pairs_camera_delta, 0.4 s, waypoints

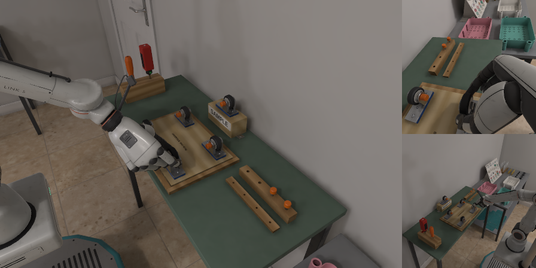R -87 63 850, 49 32 81, 51 65 -56, 26, tips 21 34 176, 22 98 178, 9 64 89, -14 61 79, -31 59 72. Base. Camera 665, -3 -78 -62

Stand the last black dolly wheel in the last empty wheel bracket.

position x=+0 y=+14 z=+12 rotation rx=+0.0 ry=+0.0 rz=+0.1 grip=-15 thumb thumb_x=+2 thumb_y=+25 thumb_z=-6 index index_x=+3 index_y=-24 index_z=-6 middle middle_x=+0 middle_y=+0 middle_z=+0 ring ring_x=+0 ring_y=+0 ring_z=+0 little little_x=+1 little_y=+0 little_z=+0 | base forward=+0 left=+0 turn_left=+0.0
